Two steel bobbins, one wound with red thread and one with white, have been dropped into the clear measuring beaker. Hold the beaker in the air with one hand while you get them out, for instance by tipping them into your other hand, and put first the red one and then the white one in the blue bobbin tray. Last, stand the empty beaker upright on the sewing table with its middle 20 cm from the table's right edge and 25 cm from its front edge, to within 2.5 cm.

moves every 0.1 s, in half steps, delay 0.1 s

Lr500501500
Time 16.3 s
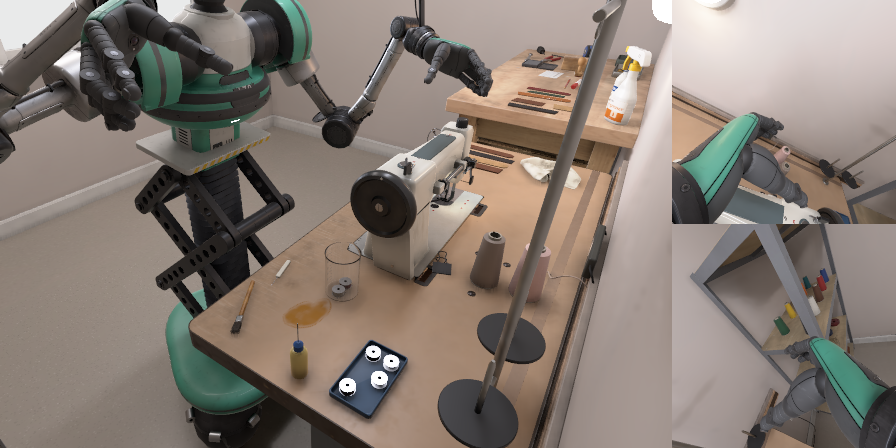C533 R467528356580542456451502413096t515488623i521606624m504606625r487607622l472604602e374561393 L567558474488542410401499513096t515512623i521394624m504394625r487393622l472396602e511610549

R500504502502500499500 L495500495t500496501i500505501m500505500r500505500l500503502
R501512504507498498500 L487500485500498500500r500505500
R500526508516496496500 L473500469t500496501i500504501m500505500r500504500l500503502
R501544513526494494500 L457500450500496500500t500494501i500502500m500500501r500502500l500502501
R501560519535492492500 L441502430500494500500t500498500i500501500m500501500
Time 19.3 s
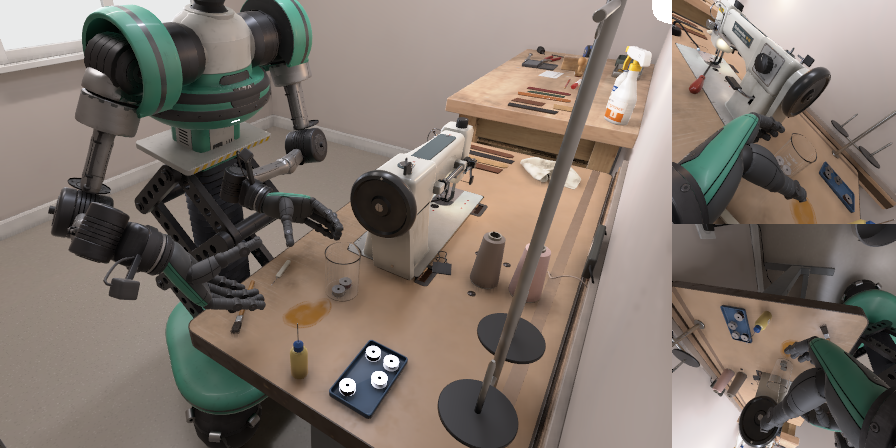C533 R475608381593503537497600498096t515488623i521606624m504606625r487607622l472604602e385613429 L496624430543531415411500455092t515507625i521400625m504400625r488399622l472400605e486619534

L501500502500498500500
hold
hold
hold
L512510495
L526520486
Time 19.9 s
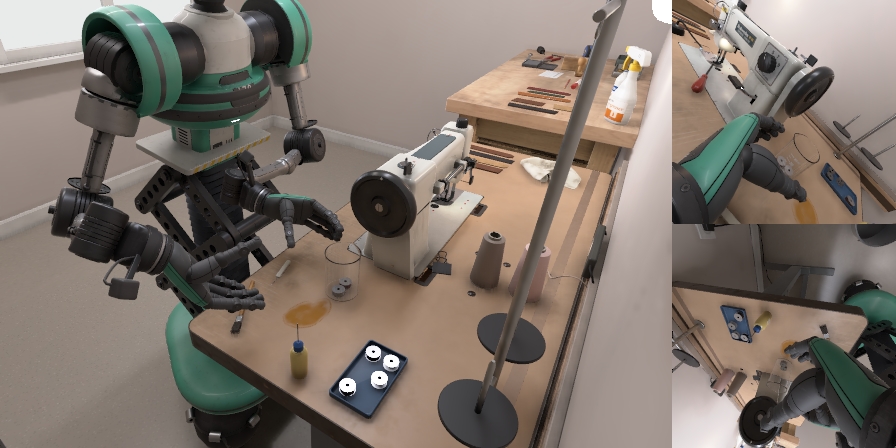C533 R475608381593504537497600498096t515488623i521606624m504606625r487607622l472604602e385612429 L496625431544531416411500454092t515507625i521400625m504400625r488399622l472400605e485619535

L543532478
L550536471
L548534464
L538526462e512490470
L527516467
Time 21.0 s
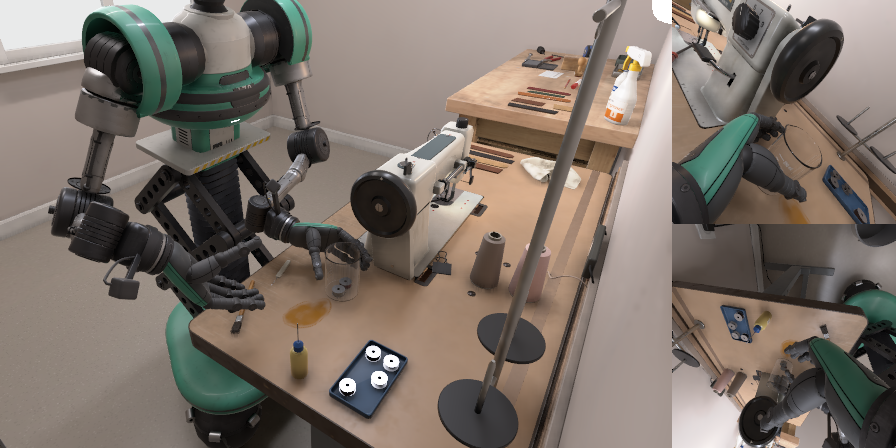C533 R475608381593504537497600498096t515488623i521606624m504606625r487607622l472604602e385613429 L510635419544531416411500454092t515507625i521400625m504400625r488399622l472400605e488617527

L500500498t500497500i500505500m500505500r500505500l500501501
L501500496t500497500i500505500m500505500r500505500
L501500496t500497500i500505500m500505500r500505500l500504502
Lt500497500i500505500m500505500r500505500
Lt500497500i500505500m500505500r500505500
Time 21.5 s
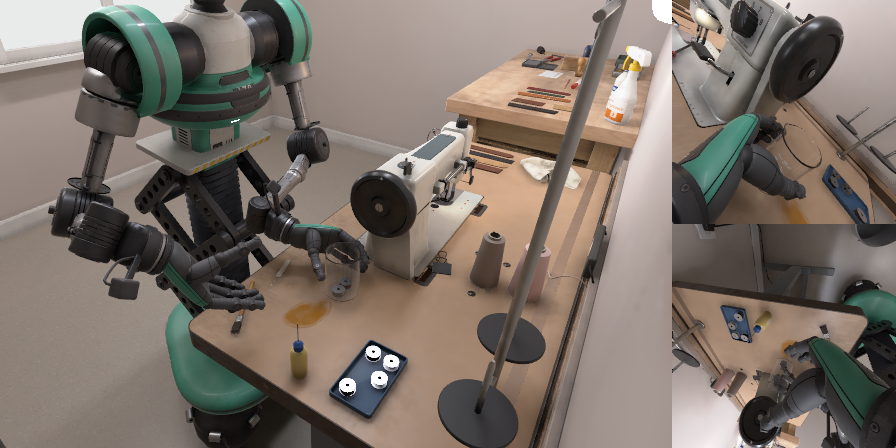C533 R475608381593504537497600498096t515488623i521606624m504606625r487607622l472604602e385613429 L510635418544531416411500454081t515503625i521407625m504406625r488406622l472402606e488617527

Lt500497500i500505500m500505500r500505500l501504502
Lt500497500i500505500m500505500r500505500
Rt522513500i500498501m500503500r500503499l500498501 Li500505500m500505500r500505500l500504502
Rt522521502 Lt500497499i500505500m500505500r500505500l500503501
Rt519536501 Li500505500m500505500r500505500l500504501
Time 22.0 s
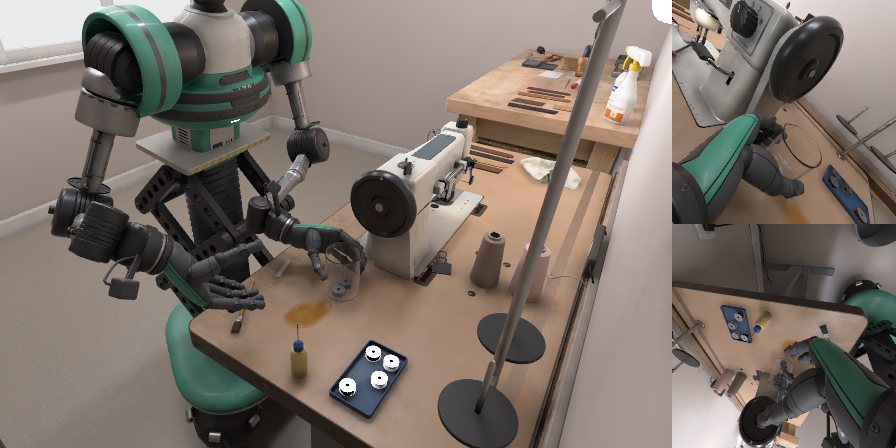C533 R475608381593504537497600498096t527494624i521605625m504608625r487608621l472603603e385613429 L510635418544531416411500454069t515498625i521415625m504414625r488414621l472407608e488617527

Rt509542496 Lt499502500i500505500m500505500r500505500l500506501
Rt505545489 Lt500496501i500501500m500501500r500505500l500507500
Rt502543482 Lt500487501i500503500l499505499
Rt498538476 Lt501479500i500505500m500501500r500502500
Rt496532473 Lt500480499i500507499m500503499
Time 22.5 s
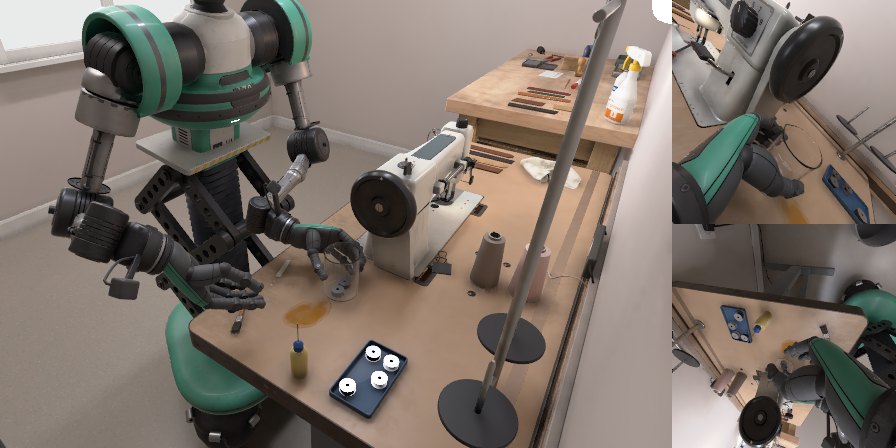C533 R475608381593504537497600498034t541557612i521604625m504609625r487609621l472602603e385613429 L510635418544531416411500454065t516497625i521418626m504416625r488418622l473419610e488617527

Rt496520479 Li500509499m500505499
Rt499509486 L502500500l500501500
Rt507504490
Rt511503491
Rt510504491
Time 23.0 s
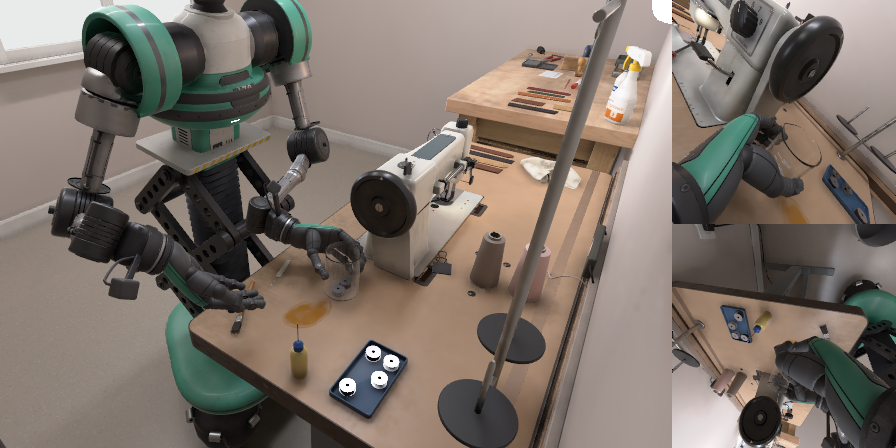C533 R475608381593504537497600498007t543584584i521604625m504609625r487609621l472602603e385613429 L511635418544531416411500454064t516496624i521418625m504416625r487417622l472420609e488617527

R502500500t507503492 L497494497
R503502503 L492484492
R509506506 L482470481502502499500e503492478
R516512510 L472456472505504497500e519482464
R521516514 L467452473512508495500e526478463
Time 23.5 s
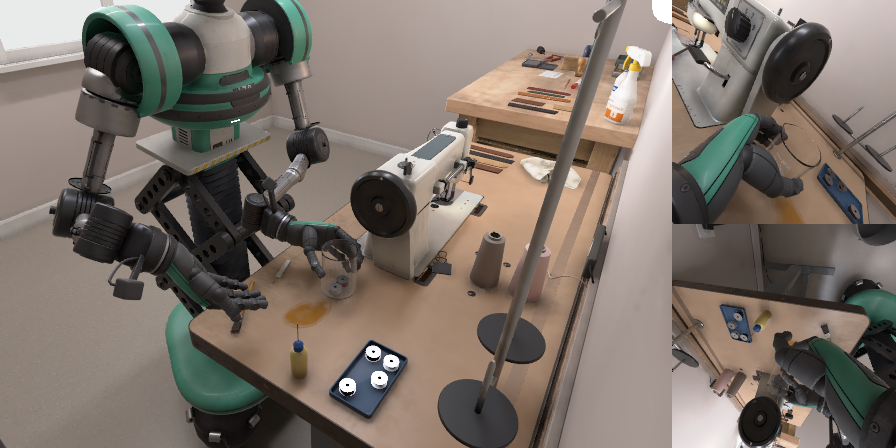C533 R476609382593504537497600498004t552588574i521604625m504609625r487609621l471602603e385613429 L508631416544532416411501454064t516495624i521418625m504416625r487417622l472420609e488616525

R529520517 L471458483519512488500e522482477
R532522520 L477468492529518482500e521488491
R535526523 L480476497536522478500e525490500
R537528526 L482480500539524477500e528490503
R541528527 L481482501539524477500e529488501
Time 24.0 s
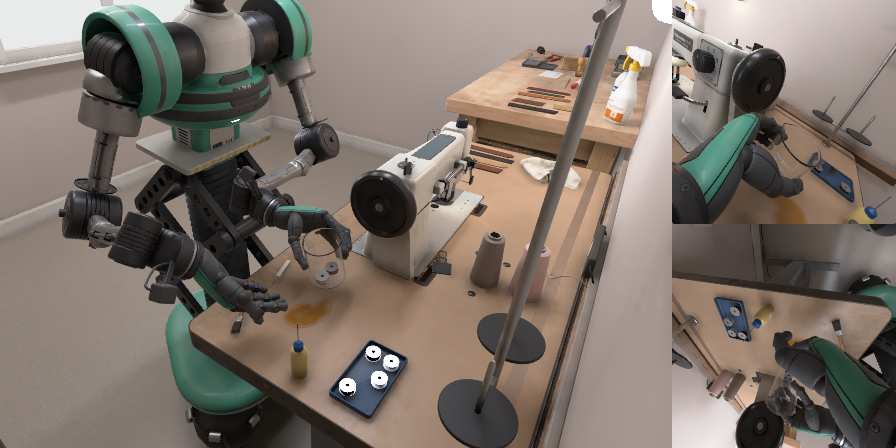C533 R484615386593503537497600498004t552588574i521604625m504609625r487609621l471602603e387615431 L501623412537546419407523470064t516495624i521418625m504416625r487417622l472420609e494612520

R539528524 L482480500539524477500e529488499
R535526523 L482482500539524477500e528486497
R530522520 L484484498537522474500e525484492
R525516516 L487488495534520471500e523480489
R517512513 L492494490529520468500e522480487
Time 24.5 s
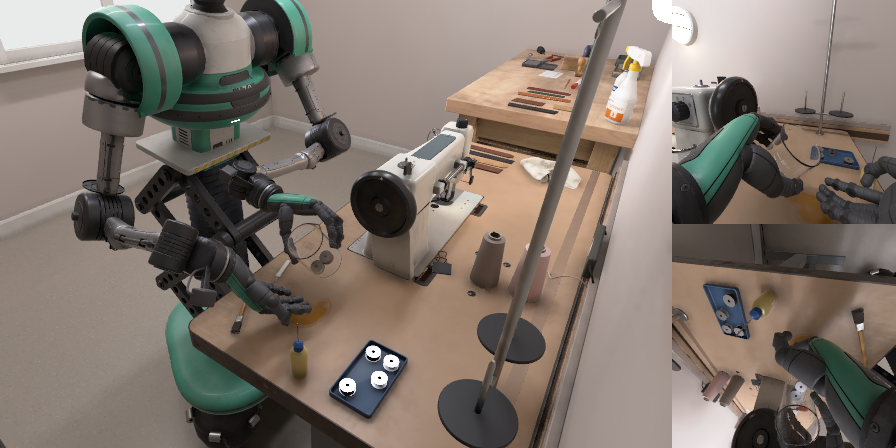C533 R494622392593503537497600498004t553588574i521604625m504609625r487609621l471602603e391617434 L497620413534564431412548501064t516496624i521418625m504416625r487417622l472420609e501609519

R511510507 L498498483524518463500e522480485
R505506503 L503502480520518460500e522480485
L503502478519518457500e520478484
L503504478519518457500e520476486
L503504478517518455500e520476486
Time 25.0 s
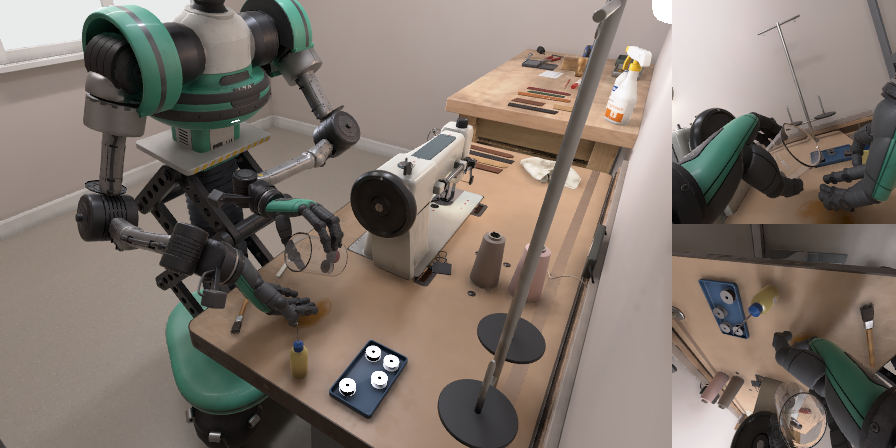C533 R496624393593504537497600498004t553588574i521604625m504609625r487609621l471602603e393617435 L498620408548563438439574528064t516496624i521418625m504416625r487417622l472420609e508602515

L505506479517518457500e520476486
Rt499500500 L505506479517518457500
L505506481519516457500t498483499
L503508480519516455500
L499510481520514453500
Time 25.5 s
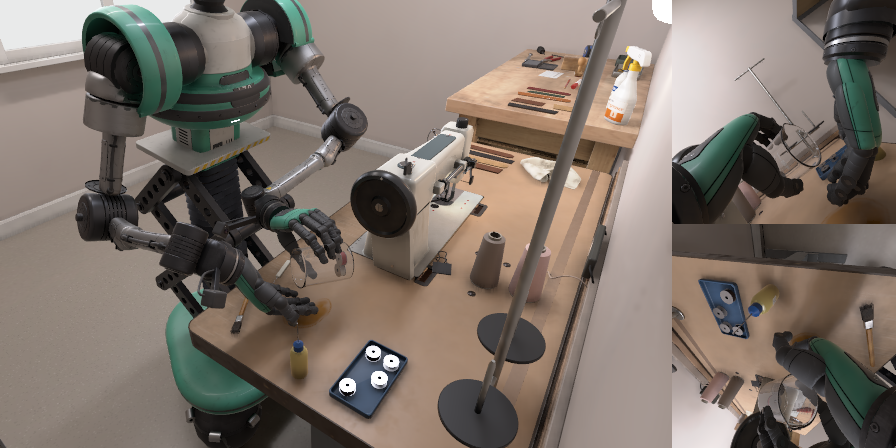C533 R496624393593504537497600498004t552588574i521604625m504609625r487609621l471602603e393617435 L499621403560552440473584546064t515496624i521418625m504416625r487417622l472420609e512597512

Rt501500500 L491514485518510453500
L486512488517506455500e488502489
L485506492516502459500e482516500
L485500494514500466500e480522505
L488498497510500476500e486516505
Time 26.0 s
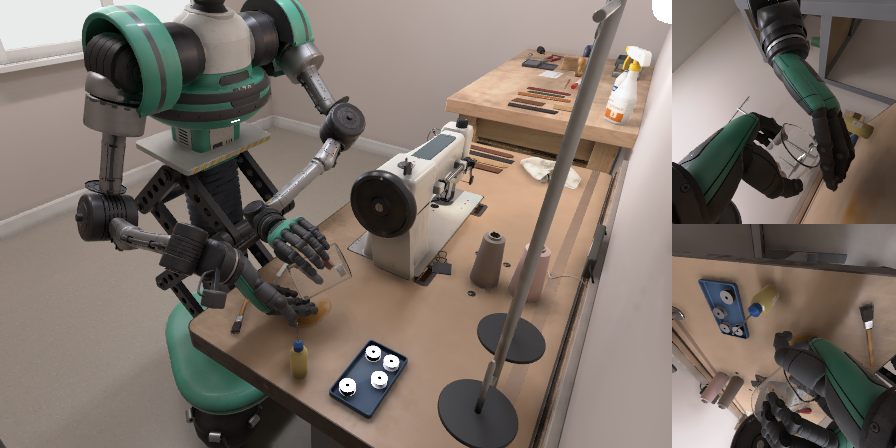C533 R496624393593504537497600498003t552588574i521604625m504609625r487609621l471602603e392617435 L497623399574535443509579561064t515496624i521418625m504416625r487417622l472420609e510596509

L494498499505500487500e493508504
L500498500501500494500t500482500
hold
hold
hold
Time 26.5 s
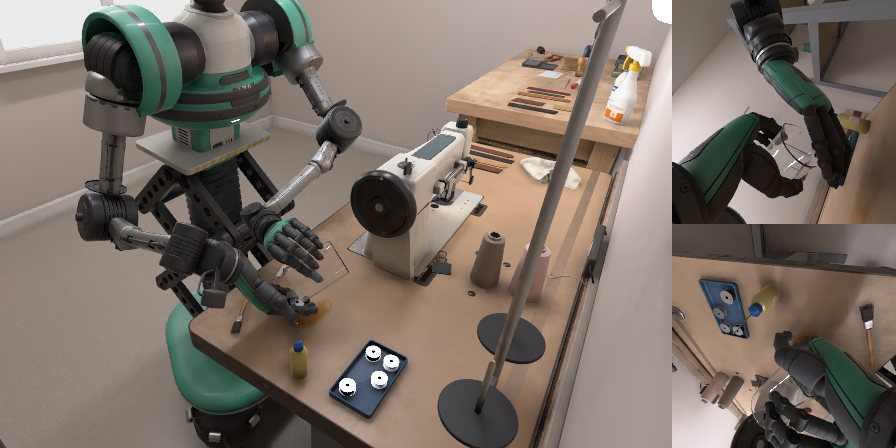C533 R496624393593504537497600498004t552588574i521604625m504609625r487610621l471602603e392617435 L497623399577530444516576563064t515496624i521418625m504416625r487417622l472420609e508598510

L498496500500500498500
L496494499503500495500e497508505
L494492499504500491500e494510507
L496490501504500491500e494510507
L496486499503500488500e497506505
L496488499503500488500e495506505
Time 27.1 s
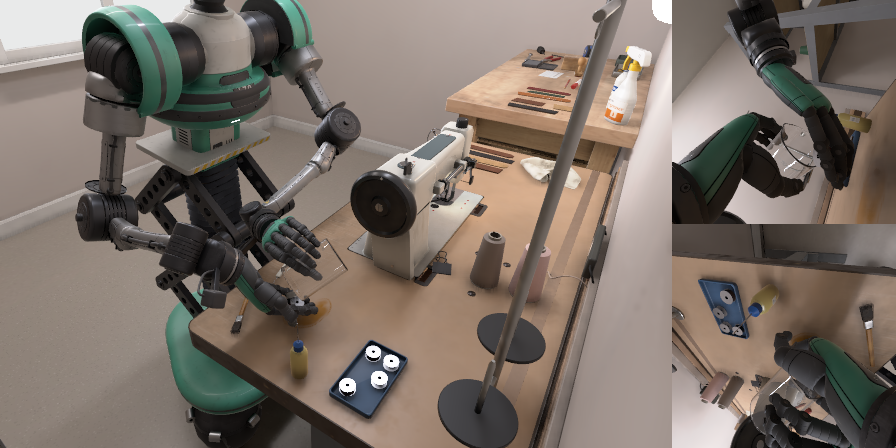C533 R496624393593504537497600498004t552588574i521604625m504609625r487610621l471602603e392617435 L496621399578528445520573565064t515496624i521418625m504416625r487417622l472420609e507600511

L496492499504500491500e495508505
L496492499504500493500e495506505
Le497506503
hold
hold
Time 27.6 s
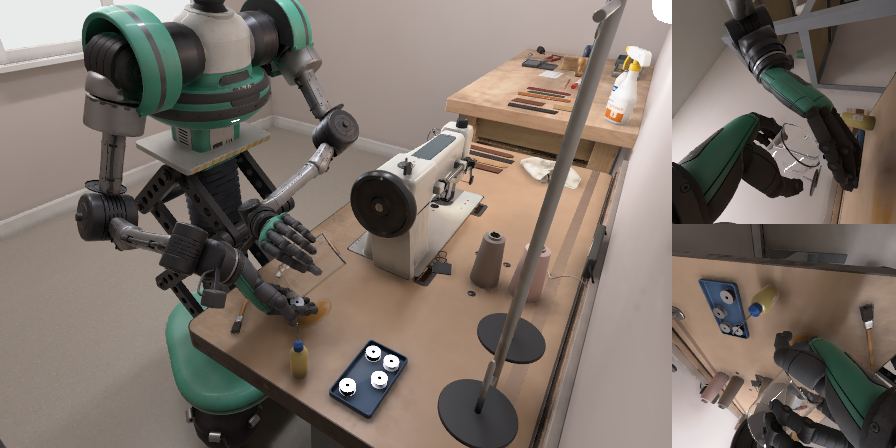C533 R496624393593504537497600498004t552588574i521604625m504609625r487610621l471602603e392617435 L495619398580524445526569567064t515496624i521418625m504416625r487417622l472420609e506601512

hold
L500498500
hold
L501498502498500501500
L503496505496500509500
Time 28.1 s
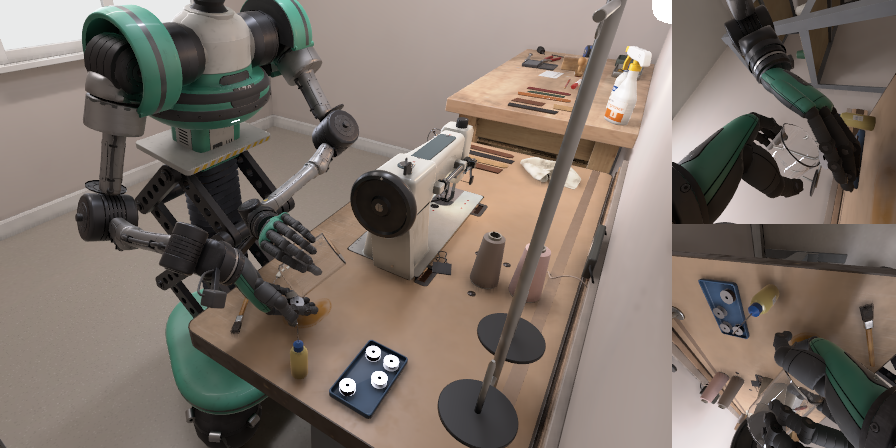C533 R496624393593504537497600498004t553588574i521604625m504609625r487610621l471602603e392617435 L495619398580524445526569567064t515496624i521418625m504416625r487417622l472420609e506602512

L508492510493500519500
L510488517488500530500
R502500499500500502500 L515488522484500539500
R505504495499500506500 L512488526483500545500
R509510490495500511500 L509490529484498548500
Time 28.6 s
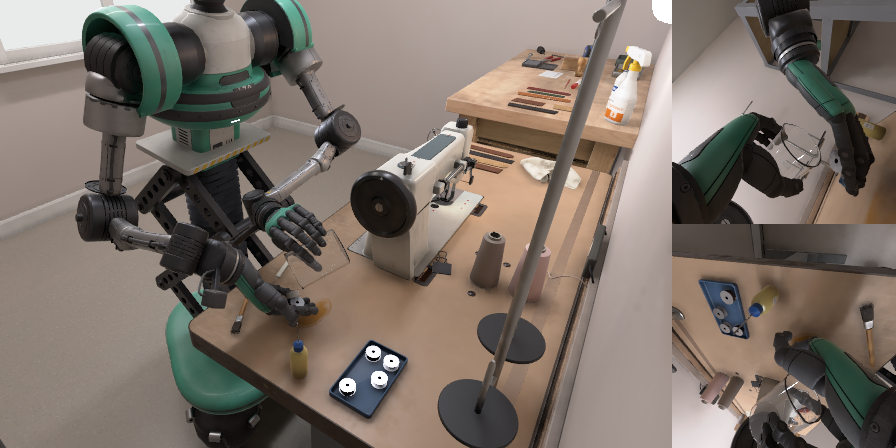C533 R496624393593505537495600498004t553588574i521604625m504609625r487610621l471602603e393617434 L497617403571539442504581559064t515496624i521418625m504416625r487417622l472420609e508604518

R513516483493500519500 L500494533484498548500e502514532
R515518479492500523500 L495498536486496548500
R517520480490500524500 L490500539488496549500
R518516486490500524500 L490502539488496549500
R516510494490500524500 L488502538486496548500
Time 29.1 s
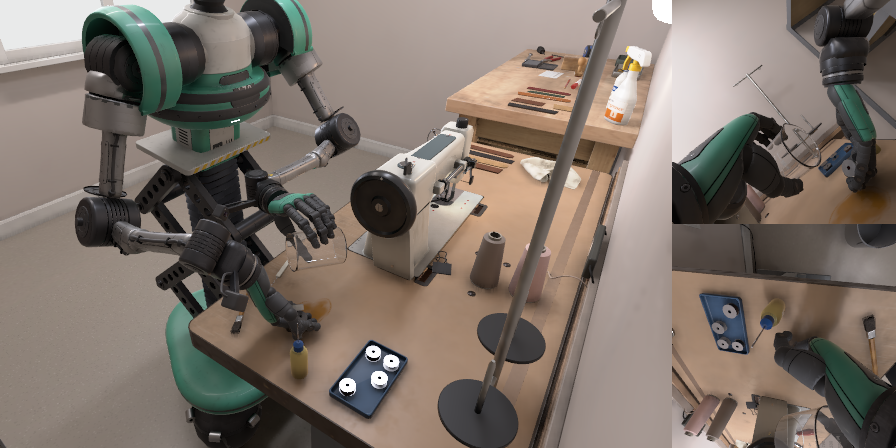C533 R500629389590523536479597491004t552588574i521604625m504609625r487610621l471602603e397615427 L496618411553558438470581549064t515496624i521418625m504416625r487417622l472420609e508608526

R512506501490500524500 L490502539486498548500
R511504505490500524500 L490502539488498549500e496514540
R513504507490500524500 L490504539488496547500e496512540
R515506508490500524500m500502499 L490506539488496547500e491512543
R515506506490500524500m500503499 L492506539486496548500e490512547
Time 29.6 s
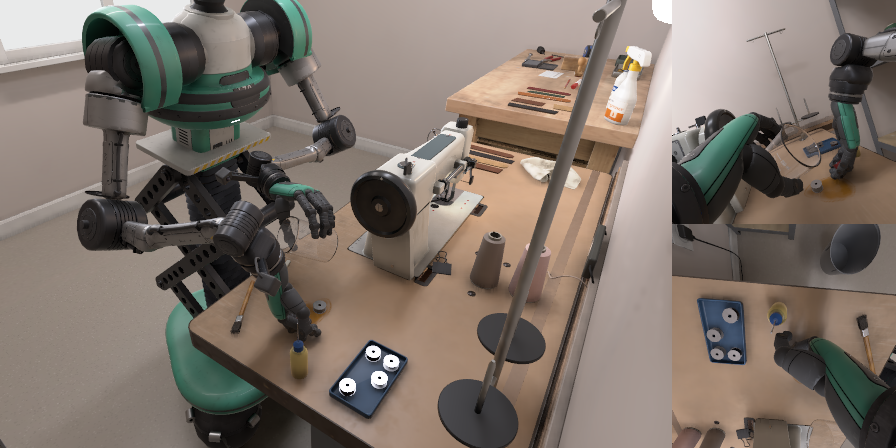C533 R503632389583545533458589483003t552588574i521604625m504608626r487610621l471602603e403612420 L492619421527568432436566539064t515496624i521418625m504416625r487417622l472420609e506612536

R513506505490500524500m500506498 L495506538484498548500
R511506505493500521500m500508498 L499506537481496545500
R508504502494500515500m500511497r499502500 L504508534477496544500
R504504501498500508500m501514497 L506510534475494543500
Rm501514496r500501500 L506510532475494541500e494498556
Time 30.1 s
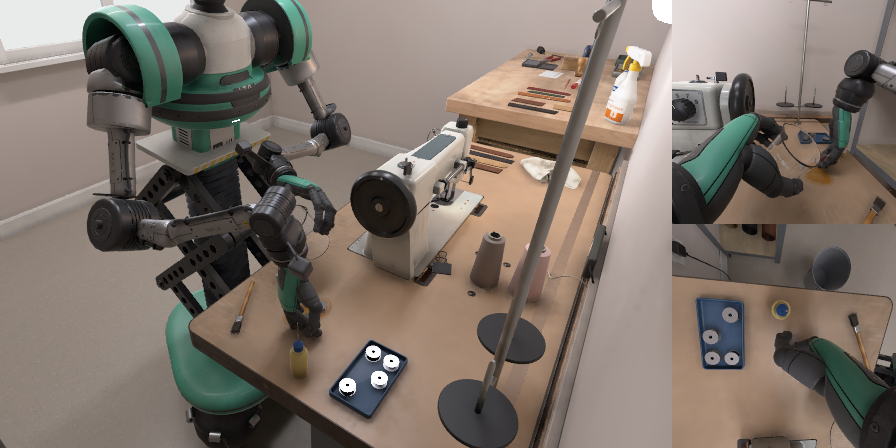C533 R506633390574561529443579477003t552588574i521604625m504608625r487610621l471602603e411609416 L490621430502561421412539528064t515496624i521418625m504416625r487417622l472420609e503615550

R496498499500500500500m501514496r500499500 L506510532473494541500e495496554
R486488497 L508510533473494541500e490496555
R478476497496496501500m500511497 L510512535474496539500e492494558
R471468499491492504500m499504500 L513512540477498535500i499509500r501504499
R472470505482488506500m499493503 L519516550483504529500
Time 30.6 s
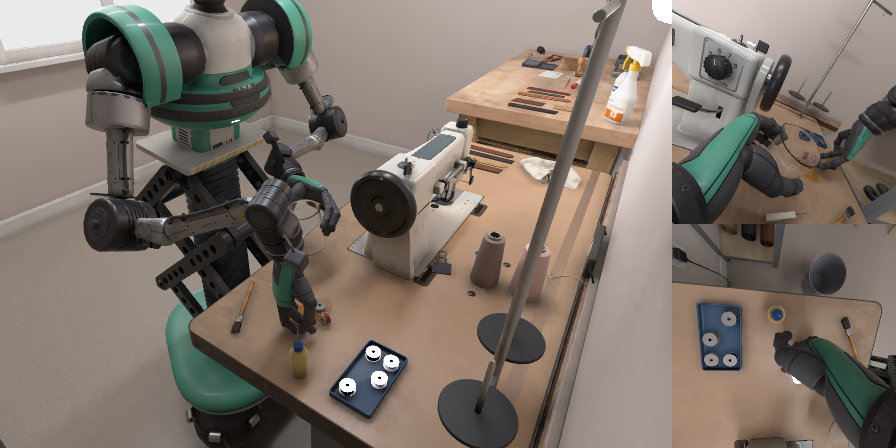C533 R502629389572564528442577473010t553588574i521604625m504621622r487609621l471602603e409608414 L492623439487537408402508517064t515496624i521418625m504416625r487417622l472420609e501613568

R475484517471482509500m499490503 L527516558489510518500
R479498526464476512500m500491502 L528516554496512509500
R483504529464476514500 L520512542499510504500e523460547
R483506529464476514500 L512506526500506500500e516474527
R483506529464476512500 L506502510e508488510
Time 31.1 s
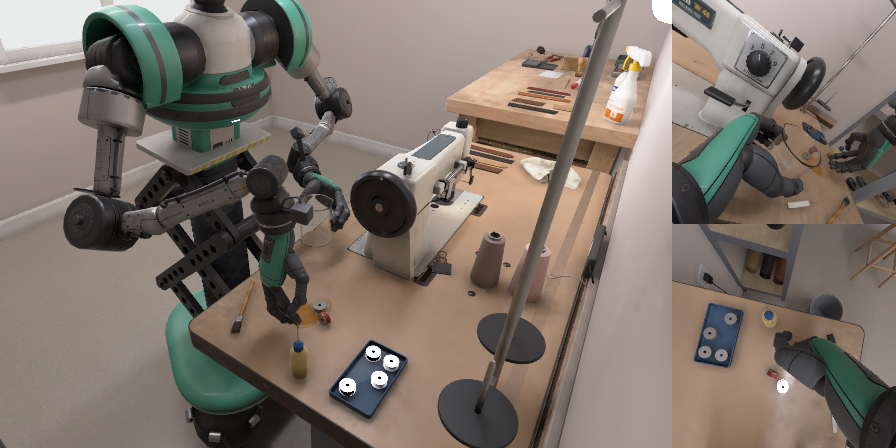C533 R496628394561577521442561445004t552588574i521604625m504610625r487609621l471602603e404606412 L497626451477531408403500524064t515496624i520418626m504416625r488417621l472420609e505605581

R481506528464476512500
R480506530462476513500
R480508530462476513500
R482508531462474513500
R480506530462476513500
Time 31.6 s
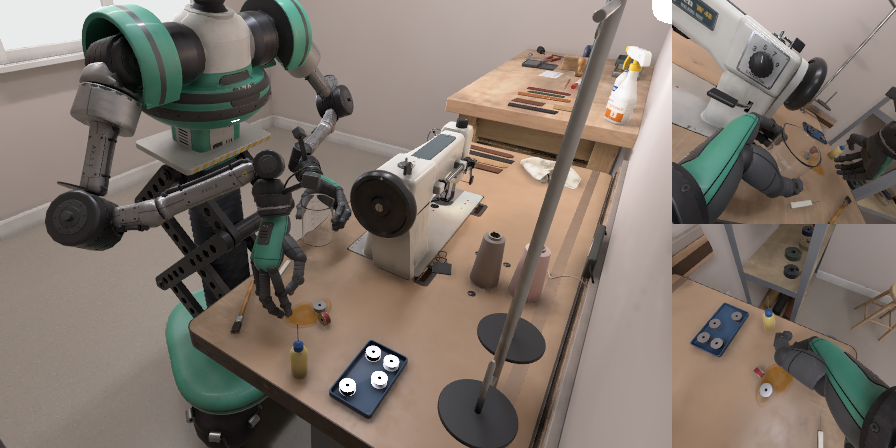C533 R490630401547588502454527415004t552588574i521604625m504610625r487609621l471602603e398603409 L498627451476531408403500525064t515496624i520418626m504416625r488417621l472420609e506603582

R480506530464476514500e495488488
R483506527468480511500e497490489
R489506520477486509500
R493504511486492505500
hold
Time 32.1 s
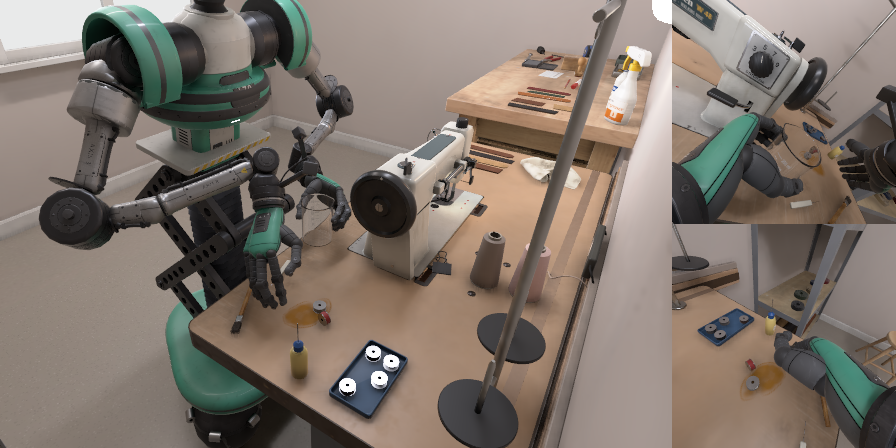C533 R487632406540591487466501406004t552588574i521604625m504610625r487609621l471602603e398601407 L498627451476531408403500525064t515496624i520418626m504416625r488417621l472420609e506604582

hold
hold
Rt502498502
R500498502500498500500t511486515i501501500m500499500r500492502l501499501
Rt511455538m501498500r501461498l502482506
R500500500500500500500t483423547i502502499m502497500r502435472l506450498
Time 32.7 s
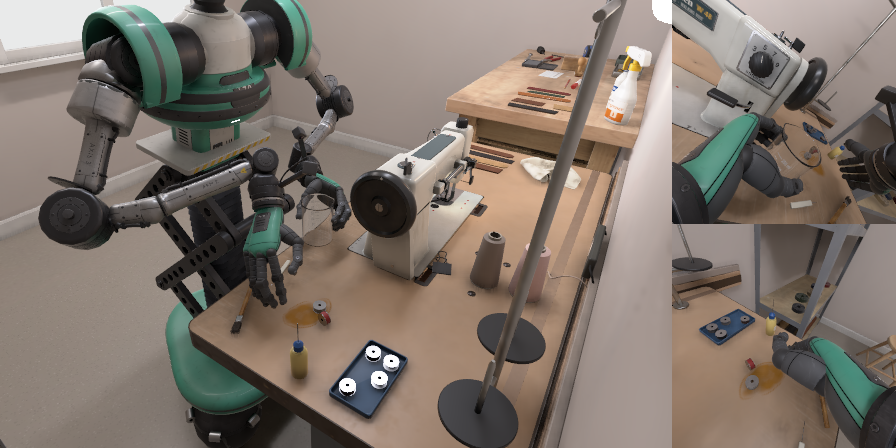C533 R486632407540591486467500406011t559581583i522604625m504610625r487604622l471602604e397601407 L498627451476531408403500525064t515496624i520418626m504416625r488417621l472420609e506604582

Rt457422535r503445451l508439473
Rt456444513r502472450l505458450
Rt471470498l506487460
Rt491486497i501504499l503502483
Rt494494498r500500497l501501496
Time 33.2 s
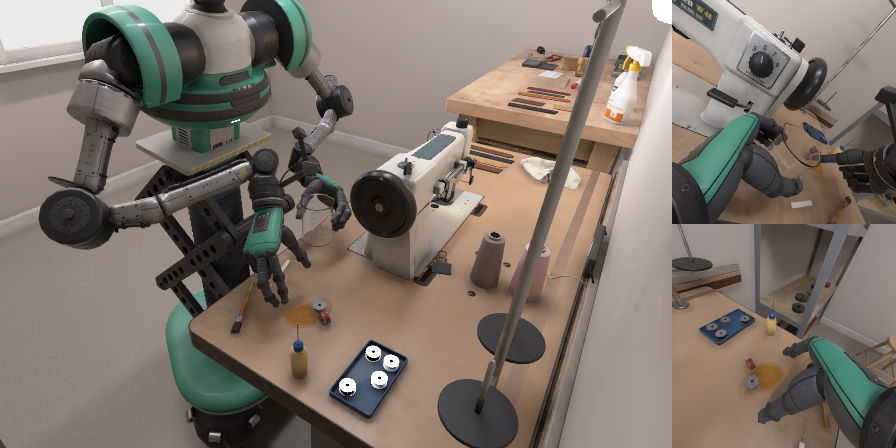C533 R486632407540591486467500406096t519492624i523602626m506607625r490540568l478537563e397601407 L498627451476531408403500525064t515496624i520418626m504416625r488417621l472420609e506604582

R507500496501498502500t497508501i501496500m500493501l501501497
R518504484502498507500t497515501i500489500m500488500
R536508470503496513500t499515501m500488500
R550510457503494519500t500510500i500494499m500488500
R560510449507492522500t500511500i500493499m500488500
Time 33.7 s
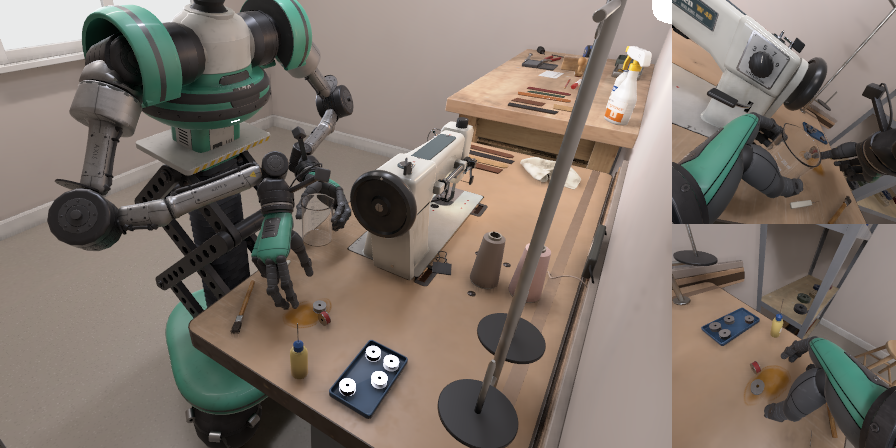C533 R493634401532594489469500405073t515504625i523592625m506593625r490540566l479539560e404602406 L498627451477531408403500525064t515496624i520418626m504416625r488417621l472420609e506604582

R563512446506492524500t500512500i500488500m501488500e570490493
R555518452507492520500t500512500i500489500m501488500e562488493
R540528464504494516500t500509500i500488500m500488500
R522536479502496509500t500503500i500498500m500498500r500500499
R507534489t501517496i499491499m499492498r500500497l500501498
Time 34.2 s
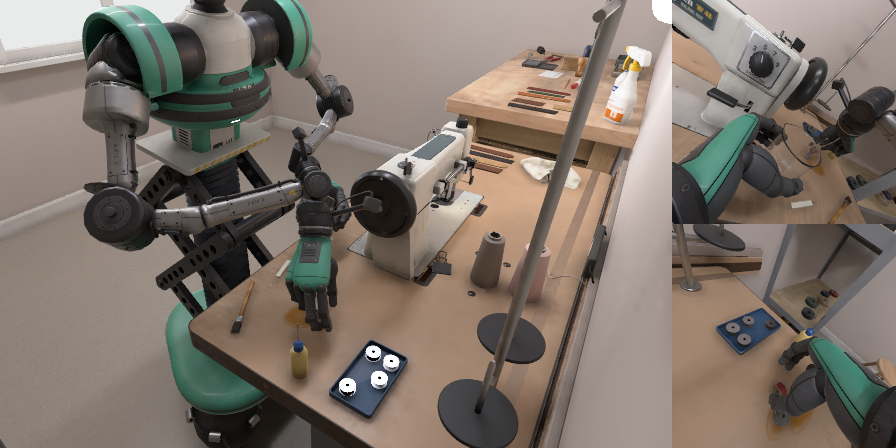C533 R504639391517598496475500403043t515519625i524577626m506576625r490540566l479539560e417600405 L498627451476531408403500525064t515496624i520418626m504416625r488417621l472420609e506604582

R497526495t500501500i500497500m500498500r500500499l500501500
R493512496t501512498i500491499m500491499r500500499l500500499
R491500494t499493501i501500500m500501501r500500502l500500501
R488492491
R486490490r500500501
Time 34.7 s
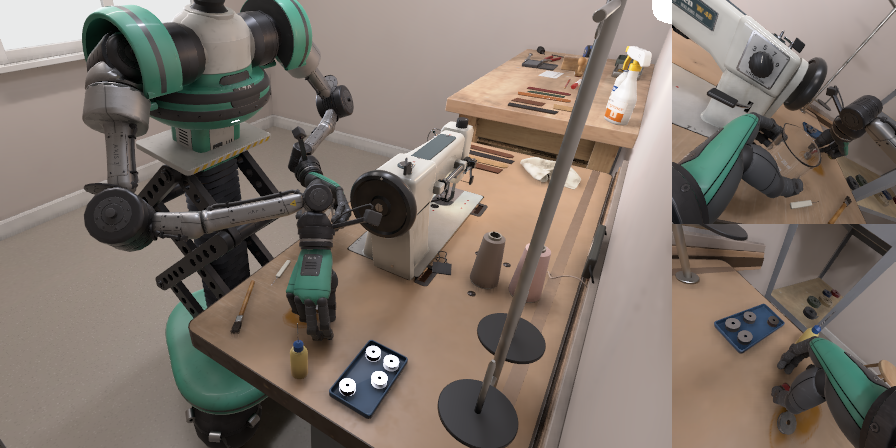C533 R503643389517598496475500403030t515526624i524571625m506571625r490540565l478539559e416601406 L498627451476531408403500525064t515496624i520418626m504416625r488417621l472420609e506604582

R486486488
R486486488
R485486486
R484484488
R485482486
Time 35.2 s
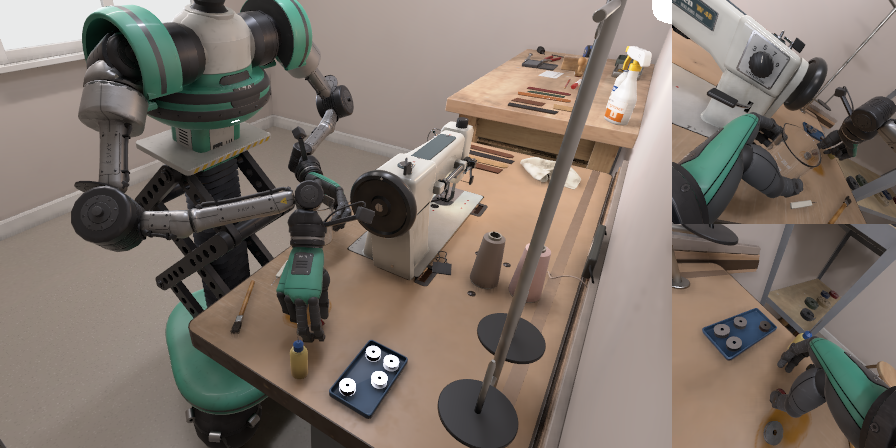C533 R499640386517598496475500403038t515520624i524573625m506574625r490540566l478539560e413599404 L498627451476531408403500525064t515496624i520418626m504416625r488417621l472420609e506604582

R488482499500508500500
R493486519499522498500
R498490533499530496500e529514517
R505492538499528496500e533502506
R507492537499524496500e538448462
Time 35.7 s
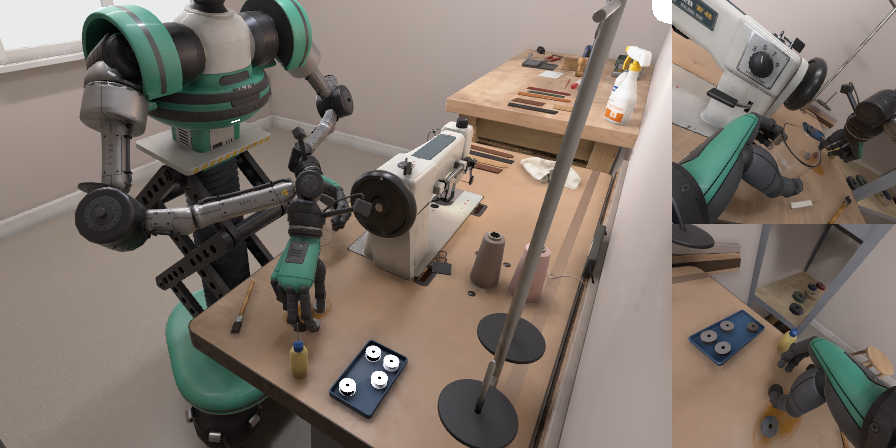C533 R497636389518598493461500408038t515520624i524573625m506574625r490540566l478539560e414600405 L498627451477531408403500525064t515496624i520418626m504416625r488417621l472420609e506604582

R497496520498520500500e530426446
Re513448464
hold
R498500500502500500500
hold
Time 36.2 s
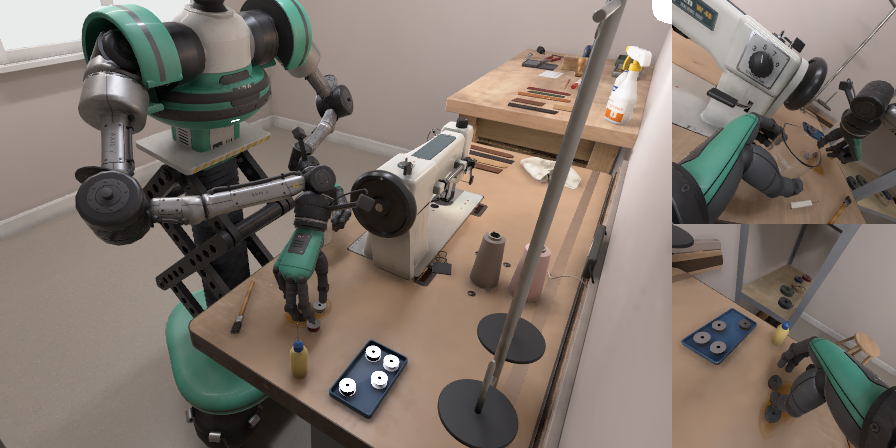C533 R497636393518598489451500413038t515520624i524573625m506574625r490540566l478539560e419590398 L498627451476531408403500525064t515496624i520418626m504416625r488417621l472420609e506603582

R500500498502506500500e507492496
R501502496501518502500e522472485
R498506493503530503500e536454480
R496510493503536505500e542452481
R496518493501530502500e533470492
